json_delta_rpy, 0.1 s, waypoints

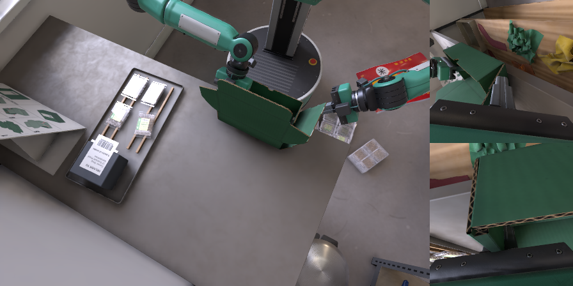R 617 -38 804, 58 -6 -81, 10 100 -1, 9. L 538 235 825, 29 -75 -59, 44 65 -62, 0. Base. Camera 966 139 1588, -26 -19 -95, -41 91 -7

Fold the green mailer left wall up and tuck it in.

{"right": {"position": {"x": 0.8, "y": 0.0, "z": -4.2}, "rotation": {"roll": -0.3, "pitch": -1.0, "yaw": 0.0}, "grip": 0.00}, "left": {"position": {"x": 0.3, "y": -6.1, "z": 2.9}, "rotation": {"roll": -3.1, "pitch": 1.9, "yaw": -0.6}}, "base": {"forward": 0.2, "left": -0.5, "turn_left": 0.0}}
